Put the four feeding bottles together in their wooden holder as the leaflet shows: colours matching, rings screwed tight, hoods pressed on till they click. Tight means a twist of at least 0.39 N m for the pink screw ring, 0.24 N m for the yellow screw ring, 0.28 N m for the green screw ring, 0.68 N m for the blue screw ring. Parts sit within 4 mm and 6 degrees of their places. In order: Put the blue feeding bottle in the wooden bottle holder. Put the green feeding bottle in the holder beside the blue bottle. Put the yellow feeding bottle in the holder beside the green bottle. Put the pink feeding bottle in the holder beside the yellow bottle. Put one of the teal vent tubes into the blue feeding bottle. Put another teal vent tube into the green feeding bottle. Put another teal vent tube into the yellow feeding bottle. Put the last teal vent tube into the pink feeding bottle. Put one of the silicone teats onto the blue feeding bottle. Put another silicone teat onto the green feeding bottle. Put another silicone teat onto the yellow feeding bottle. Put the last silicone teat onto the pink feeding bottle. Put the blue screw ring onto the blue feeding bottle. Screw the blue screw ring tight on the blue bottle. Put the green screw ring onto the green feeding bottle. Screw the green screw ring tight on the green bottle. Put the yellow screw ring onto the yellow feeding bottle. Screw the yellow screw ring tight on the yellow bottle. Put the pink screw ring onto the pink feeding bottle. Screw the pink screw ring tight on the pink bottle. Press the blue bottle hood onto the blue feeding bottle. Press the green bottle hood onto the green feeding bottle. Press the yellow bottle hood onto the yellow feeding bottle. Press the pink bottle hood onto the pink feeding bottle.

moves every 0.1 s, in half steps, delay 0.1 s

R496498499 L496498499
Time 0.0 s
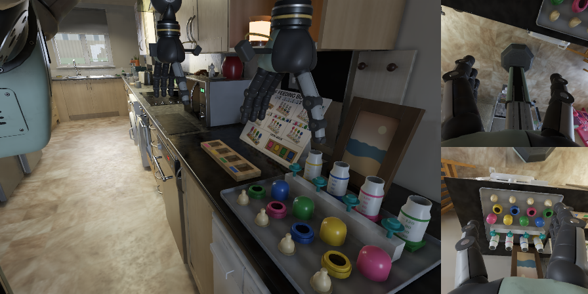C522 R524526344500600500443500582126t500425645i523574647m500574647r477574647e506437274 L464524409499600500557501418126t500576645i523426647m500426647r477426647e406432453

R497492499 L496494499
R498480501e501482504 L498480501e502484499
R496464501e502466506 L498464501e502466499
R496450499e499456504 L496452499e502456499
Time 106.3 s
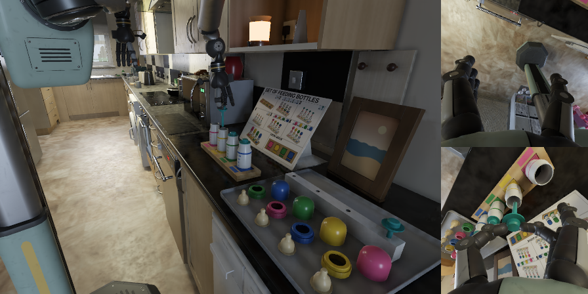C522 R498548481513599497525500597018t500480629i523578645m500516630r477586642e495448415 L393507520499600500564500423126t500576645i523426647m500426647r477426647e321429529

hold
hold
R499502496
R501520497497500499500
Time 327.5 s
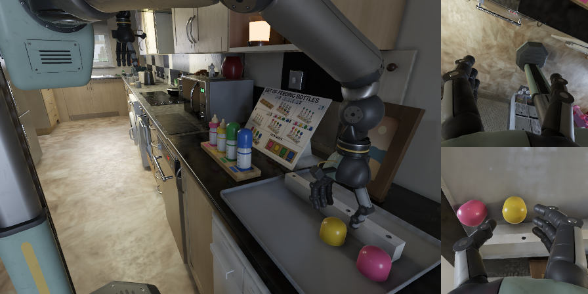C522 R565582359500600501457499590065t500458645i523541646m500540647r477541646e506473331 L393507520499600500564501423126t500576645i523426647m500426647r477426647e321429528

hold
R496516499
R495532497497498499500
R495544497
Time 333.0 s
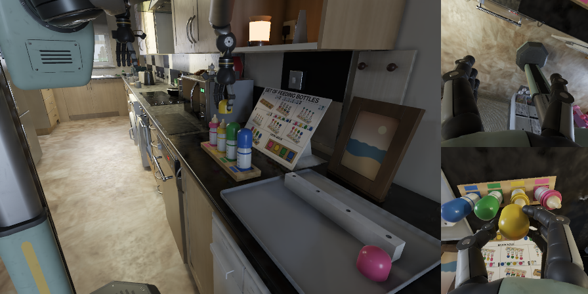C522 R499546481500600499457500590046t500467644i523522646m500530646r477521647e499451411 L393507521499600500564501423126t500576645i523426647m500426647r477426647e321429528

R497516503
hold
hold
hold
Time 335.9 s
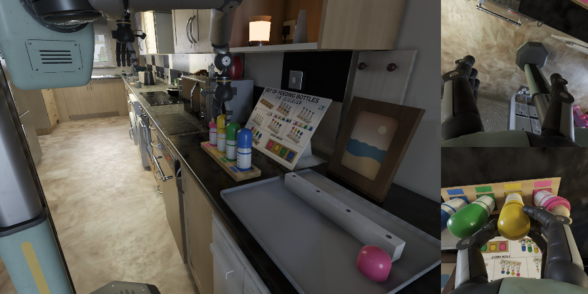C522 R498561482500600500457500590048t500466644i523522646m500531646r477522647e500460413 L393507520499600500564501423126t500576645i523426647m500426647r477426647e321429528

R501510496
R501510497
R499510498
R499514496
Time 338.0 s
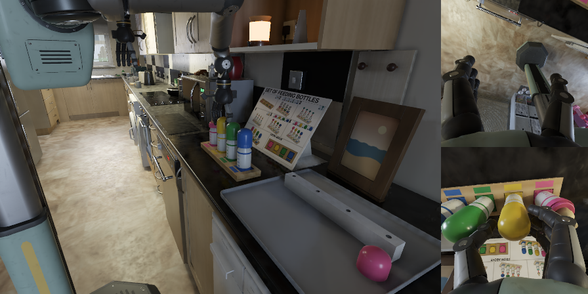C522 R498564482500600500457500590067t500456645i523538646m500541646r477537646e500462413 L393507520499600500564501423126t500576645i523426647m500426647r477426647e321429528

R499488496t500502500i500500501m500499500r500501500
R499464496i500498500
R503444495t500503500r500499500e498464494
R505440488e501462489
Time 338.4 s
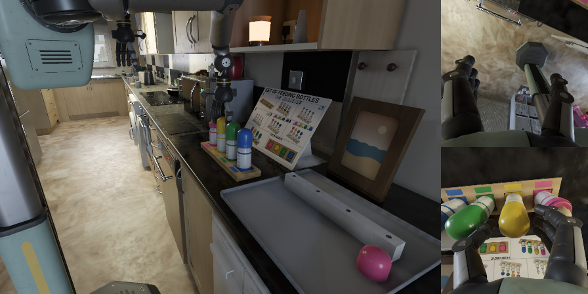C522 R498559482500600500457500590067t500457645i523540647m500541646r477541646e500458412 L393507520499600500564500423126t500576645i523426647m500426647r477426647e321429528

R512448471e510466472
R530462442
R545476416
R551486404
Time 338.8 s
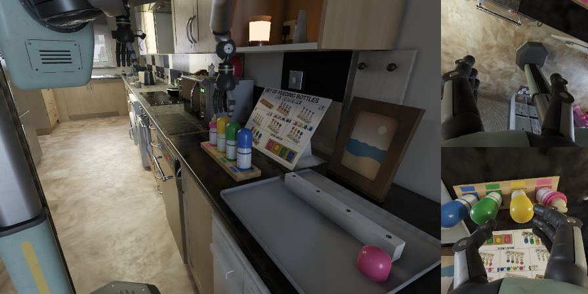C522 R503549473500600500457500590065t500458645i523540646m500541646r477541646e505452400 L393507520500600500564500423126t500576645i523426647m500426647r477426647e321429528

R554494399
R554498399e524492410
R552500399e517496417
R550502400e513500416
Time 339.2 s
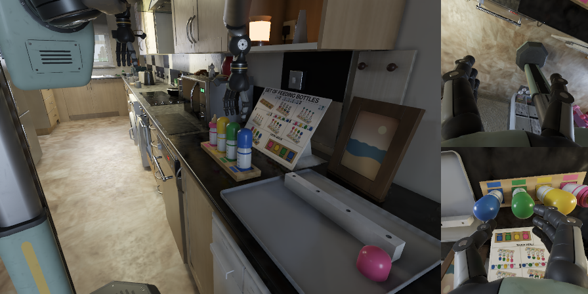C522 R514548451500600501457499590065t500458645i523540646m500541646r477541646e510450379 L393507520499600500564501423126t500576645i523426647m500426647r477426647e321429528

R550506400e509504415
R552506399e505508417
R552508401e500508422
R552510399
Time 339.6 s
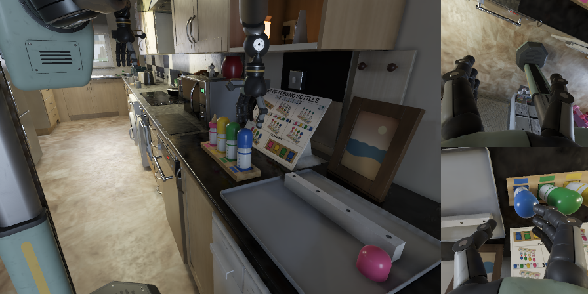C522 R526549430500600501457499590065t500458645i523540646m500541646r477541646e511451359 L393507520500600500564500423126t500576645i523426647m500426647r477426647e321429528

R552510399
R550512402
R550514400
R550514400e487510445
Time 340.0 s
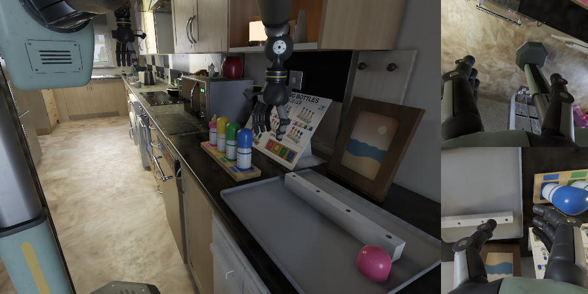C522 R537552408499600501457499590065t500458645i523540646m500541646r477541646e508455342 L393507520499600500564501423126t500576645i523426647m500426647r477426647e321429528

R549516403
R549516403
R549518403
R549520404
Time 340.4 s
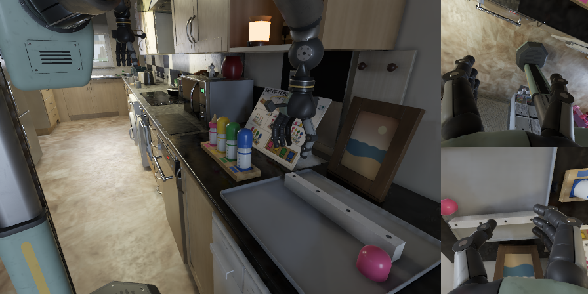C522 R548556387499600501457499590065t500458645i523540646m500541646r477541646e505459331 L393507520499600500564501423126t500576645i523426647m500426647r477426647e321429528

R549522403497500499500
R547524405e493526479
R547526405e495528483
R547530405e501526496
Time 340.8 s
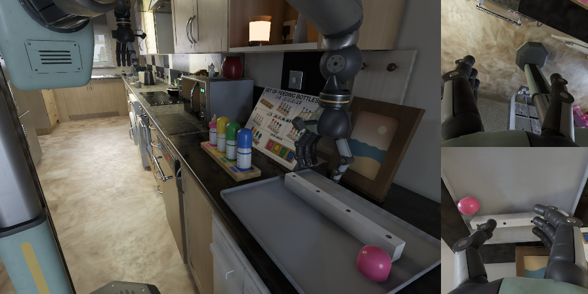C522 R560561366499600500457499590065t500458645i523540646m500541646r477541646e503464326 L393507520499600500564501423126t500576645i523426647m500426647r477426647e321429528

R547534405e506528504
R545538410499500496500e506528513
R543542417e513534521
R536548428
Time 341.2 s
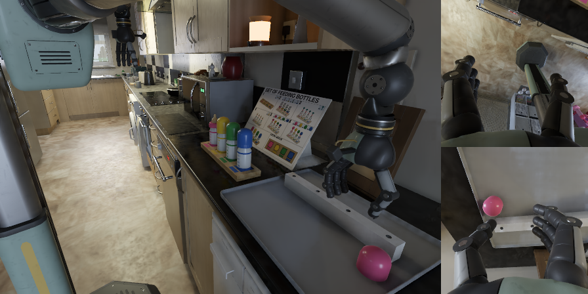C522 R570570346500600500457499590065t500458645i523540646m500541646r477541646e504471328 L393506520499600500564501423126t500576645i523426647m500426647r477426647e321429528

R525548448
R514540470
R504528486
hold
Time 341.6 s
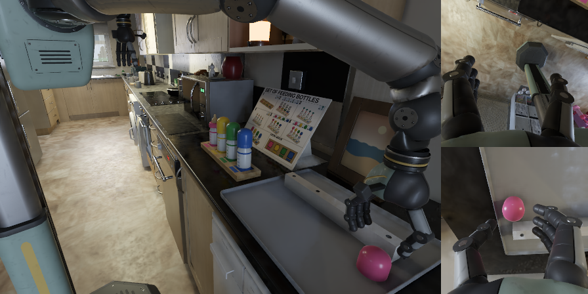C522 R575581336499600501457499590065t500458645i523540646m500540646r477541646e507477334 L394507520499600500564501423126t500576645i523426647m500426647r477426647e321429528

hold
hold
hold
R498498501
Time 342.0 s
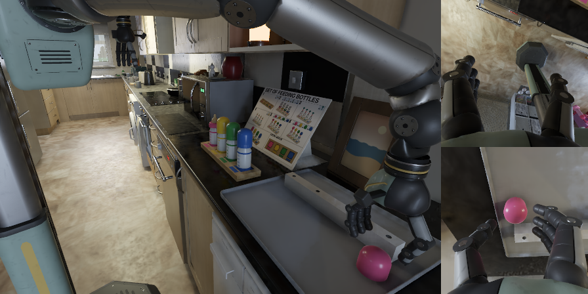C522 R576581336500600500457500590065t500458645i523540646m500540646r477541646e507477334 L393507520499600500564501423126t500576645i523426647m500426647r477426647e321429528

hold
hold
hold
hold
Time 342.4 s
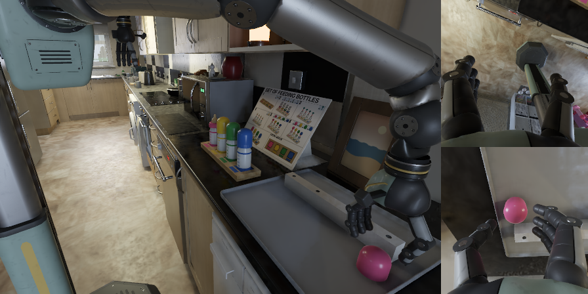C522 R576581336500600500457500590065t500458645i523540646m500540646r477541646e507477334 L393507520499600500564501423126t500576645i523426647m500426647r477426647e321429528

R492496502
hold
hold
hold
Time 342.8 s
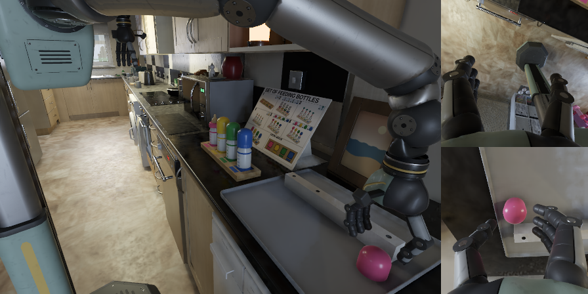C522 R575581336500600500457500590065t500458645i523540646m500540646r477541646e506477334 L393507520499600500564501423126t500576645i523426647m500426647r477426647e321429528

R497516503
R495534504
R497544503498500501500
R498544501
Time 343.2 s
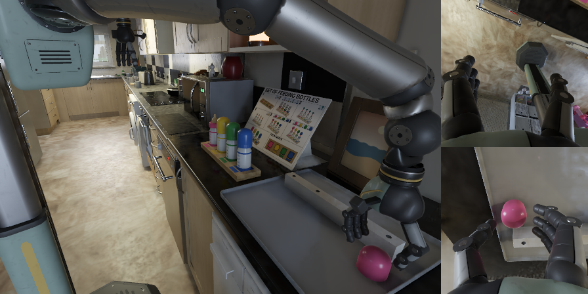C522 R575588337499600500457500590065t500458645i523540646m500540646r477541646e507481337 L393507520499600500564501423126t500576645i523426647m500426647r477426647e321429528

R498536501
R496524499
R496510499
hold
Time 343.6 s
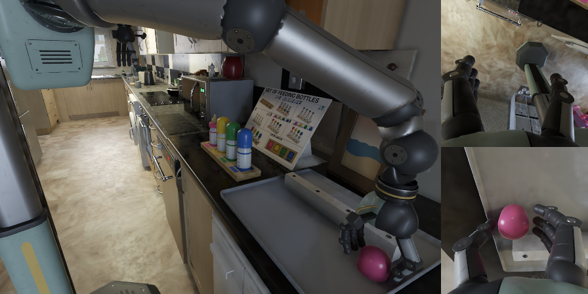C522 R575594337499600500457500590065t500458645i523540646m500540646r477541646e508486340 L393507520499600500564501423126t500576645i523426647m500426647r477426647e321429528

R496498499
hold
hold
hold
hold
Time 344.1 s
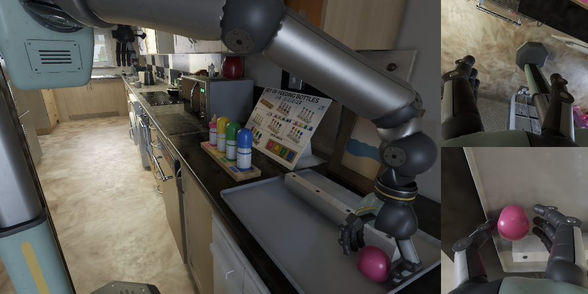C522 R575595337499600500457500590065t500458645i523540646m500540646r477541646e508486340 L393507520499600500564501423126t500576645i523426647m500426647r477426647e321429528

R500496500t500504500i500497500m500496500r500496500
R502496499501498497500t500505500i500495500m500495500r500495500
Rt500505500r500495500
Rt500505500i500495500m500495500r500495500
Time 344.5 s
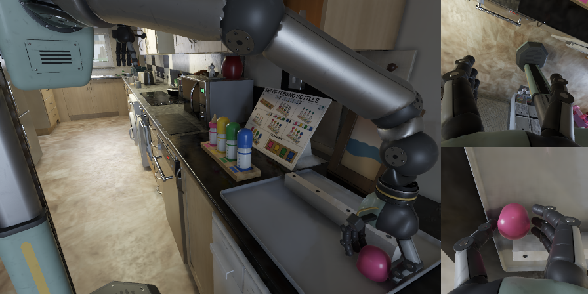C522 R576595336500600500456500590057t500462645i523536646m500537646r477537646e508486340 L393507520499600500564501423126t500576645i523426647m500426647r477426647e321429528

Rt500505500i500495500m500495500r500495500
Rt500505500i500495500m500495500r500495500
Rt500500501i500495500m500500501r500495500
Rt500499500i500495500m500501500r500495500
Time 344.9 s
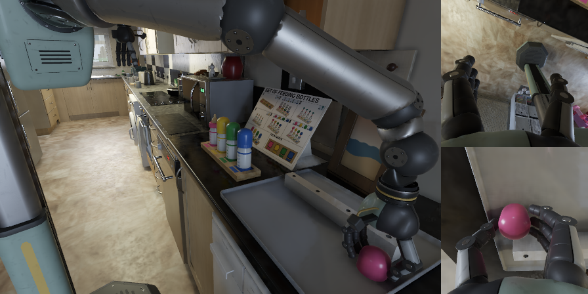C522 R576595337500600500456500590052t500465645i523531646m500534647r477531646e508486340 L393507520499600500564501423126t500576645i523426647m500426647r477426647e321429528

Ri500495500r500495500
Ri500495500r500495500
R496494499i500495500r500495500
R494474502i500495500r500495500
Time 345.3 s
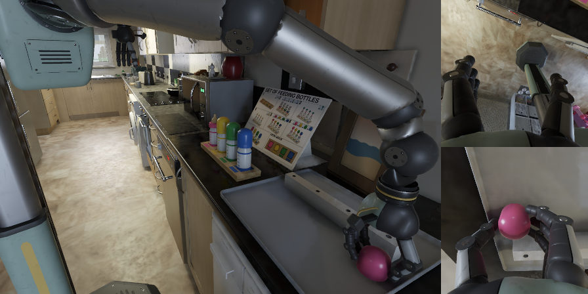C522 R576594337500600500456500590054t500463645i523526647m500535646r477526646e507486340 L393507520499600500564501423126t500576645i523426647m500426647r477426647e321429528

R492448509i500500501r500495500
R483428526500502500500i500501500r500495500
R471418547t500510499i500495499m500495500r500496499
R461424563t500521495i500489496m500490498r500492497
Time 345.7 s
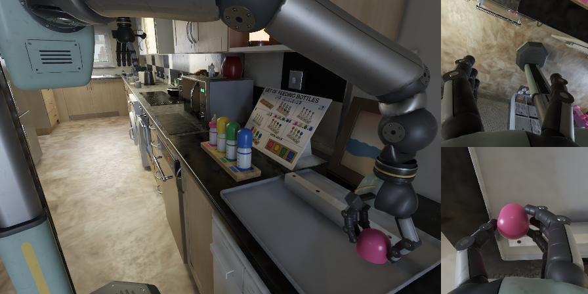C522 R573580342501600500457500590054t500463645i523525647m500534646r477523647e505476330 L393507520499600500564501423126t500576645i523426647m500426647r477426647e321429528

R459434574501500502500t500529491i500485495m500486497r500487495e491462478
R457444581
R454450586t500527492i500485496m500486498r500485496
R452458587r500485496
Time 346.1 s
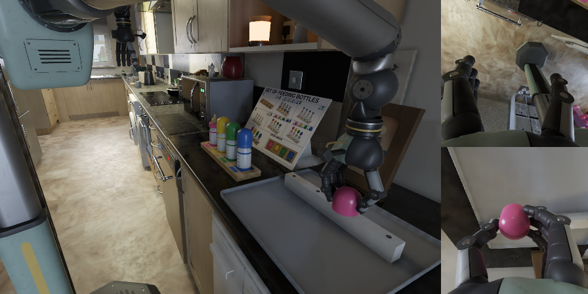C522 R564567359501600500457501590046t500468644i523523646m500532646r477522646e503469325 L393507520499600500564501423126t500576645i523426647m500426647r477426647e321429528

R450460587
R451462589t500525492i500484495m500486497r500485495
R451466589
R452470591e515484535
